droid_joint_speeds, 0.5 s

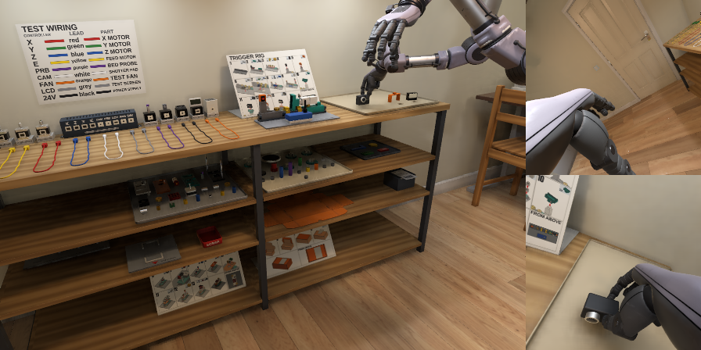R joints -4 13 91 -19 -68 82, 441 -436 906, 18 9 -98, 33 -95 -3, 11, tips 15 29 124, 22 64 125, 5 45 63, -12 43 56, -28 40 51. L joints 10 17 130 155 106 -143, 472 334 1141, 12 23 -97, -62 -74 -25, 96, tips 15 12 123, 26 -105 124, 5 -106 125, -16 -106 122, -40 -102 103. Torso joints 701. Base. Camera 586 1286 1236, 19 -90 -39, -98 -19 -5

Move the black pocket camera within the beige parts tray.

[0.00, -0.01, -0.05, -0.02, 0.05, 0.02, 1.00, 0.000, 0.000, 0.000, 0.000, 0.000, 0.000, 0.000, 0.000, 0.000, 0.000, 0.000, 0.000, 0.000, 0.000, 0.000, 0.00, 0.00, 0.00, 0.00, 0.00, 0.00, 0.00, 0.000, 0.000, 0.000, 0.000, 0.000, 0.000, 0.000, 0.000, 0.000, 0.000, 0.000, 0.000, 0.000, 0.000, 0.000, 0.000, 0.000, 0.000, 0.000]
